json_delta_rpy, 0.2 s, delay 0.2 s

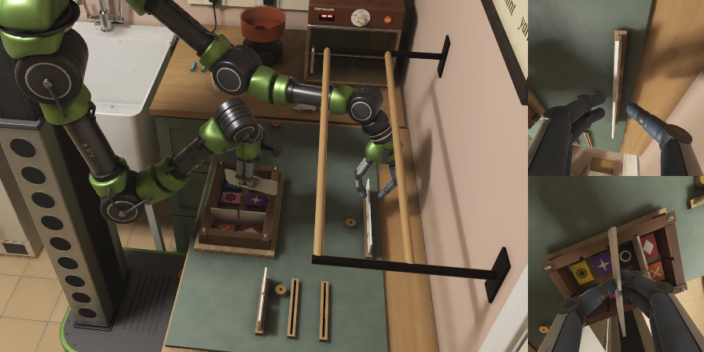R 442 -91 132, 2 -7 -100, -28 -96 6, 0, tips 0 -6 144, 12 8 146, -12 9 146. L 754 -58 88, -11 -34 -93, 99 -4 -10, 28, tips 0 23 145, 12 -22 147, -12 -22 147. Base. Camera 575 -1070 1091, -7 72 -69, 99 11 1

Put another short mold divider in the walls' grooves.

{"right": {"position": {"x": -4.1, "y": 6.9, "z": -9.2}, "rotation": {"roll": -0.8, "pitch": 1.0, "yaw": 2.4}}, "left": {"position": {"x": 0.0, "y": 0.3, "z": 0.0}, "grip": 0.22}}
